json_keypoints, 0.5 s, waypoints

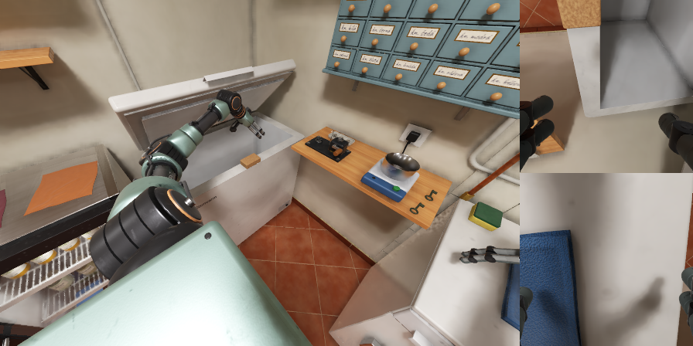R 657 -236 922, 0 0 -100, 0 100 0, 126, tips 0 -75 146, 12 74 147, -12 74 147. L 583 668 980, 61 16 -78, 1 98 20, 93, tips 0 56 146, 12 -54 147, -12 -55 147. Camera 108 65 1412, 47 55 -69, 76 -65 0
{"right": {"points": [656.8, -235.7, 1041.6, 656.6, -309.0, 921.8, 656.5, -162.9, 921.4], "thumb": [0.0, -74.9, 145.6], "index": [11.5, 73.6, 146.7], "middle": [-11.5, 73.6, 146.7]}, "left": {"points": [509.7, 649.4, 1073.6, 583.3, 723.8, 992.0, 582.6, 613.0, 968.8], "thumb": [0.0, 55.7, 145.8], "index": [11.5, -54.4, 146.9], "middle": [-11.5, -54.7, 146.8]}}

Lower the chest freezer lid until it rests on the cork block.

{"right": {"points": [656.7, -235.7, 1041.8, 656.4, -309.0, 921.9, 656.5, -162.9, 921.7]}, "left": {"points": [514.7, 612.0, 1260.9, 570.4, 718.9, 1205.4, 569.5, 625.9, 1140.8], "thumb": [0.0, 56.0, 145.8], "index": [11.5, -53.9, 146.8], "middle": [-11.5, -54.2, 146.8]}}
